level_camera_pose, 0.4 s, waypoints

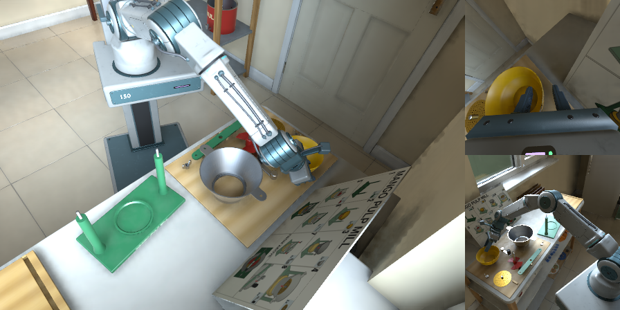R 284 669 523, 59 74 32, 20 25 -95, 40. Base. Camera 724, 7 76 64, 100 -9 0
R571667381559574532520525405040 B500500500

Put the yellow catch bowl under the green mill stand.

R571667381559574531519525405001
